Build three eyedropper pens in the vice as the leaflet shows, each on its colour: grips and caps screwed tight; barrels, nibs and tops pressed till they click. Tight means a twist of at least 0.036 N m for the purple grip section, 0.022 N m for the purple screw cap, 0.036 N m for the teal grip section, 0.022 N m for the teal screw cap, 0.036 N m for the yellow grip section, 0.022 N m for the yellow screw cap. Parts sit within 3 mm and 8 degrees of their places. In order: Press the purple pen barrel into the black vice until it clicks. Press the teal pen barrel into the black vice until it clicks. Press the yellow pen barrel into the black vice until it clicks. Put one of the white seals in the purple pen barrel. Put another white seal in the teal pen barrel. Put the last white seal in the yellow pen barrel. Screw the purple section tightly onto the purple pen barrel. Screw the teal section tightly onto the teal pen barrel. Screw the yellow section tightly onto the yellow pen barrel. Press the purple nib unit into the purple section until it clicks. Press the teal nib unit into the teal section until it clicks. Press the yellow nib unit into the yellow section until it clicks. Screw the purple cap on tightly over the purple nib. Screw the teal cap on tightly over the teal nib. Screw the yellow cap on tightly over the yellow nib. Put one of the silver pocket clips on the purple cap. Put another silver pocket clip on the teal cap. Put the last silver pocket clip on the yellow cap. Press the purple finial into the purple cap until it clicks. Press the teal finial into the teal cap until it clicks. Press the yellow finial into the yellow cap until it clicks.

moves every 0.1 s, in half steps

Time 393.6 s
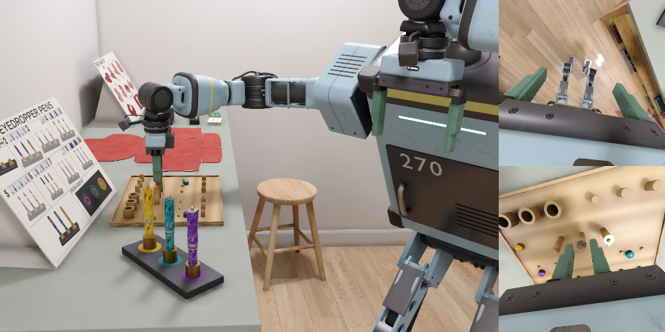C519 R443617564499600502492498600027e509565604 L566554441500600501429500571110e623513390

R500510500
hold
R500502500
R500500500500500500487
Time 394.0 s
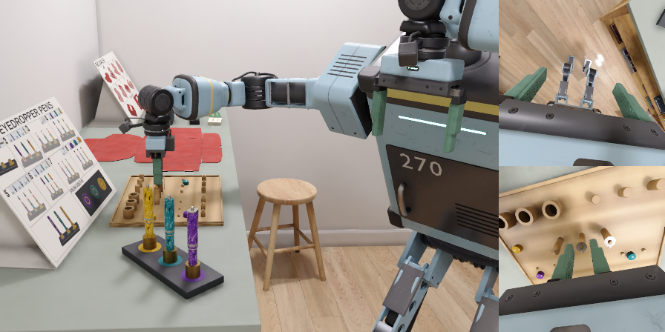C519 R443619564499600502492498600027e509565604 L566554441500600501429500571110e623513390

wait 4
R500500500500500500496
hold
hold
R500496500
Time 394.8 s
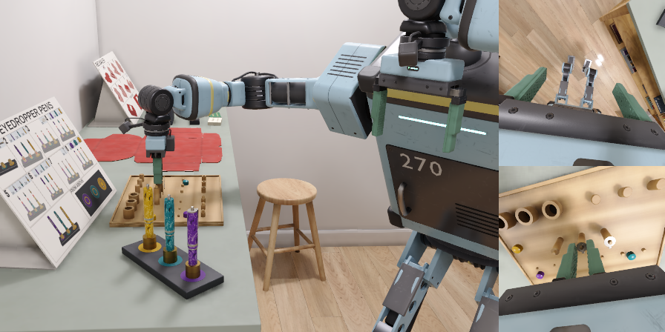C519 R443619564499600502492498600017e509565604 L566554441500600501429500571110e623513390

R500488500
R500470500
R500452498
R501432494500498500500
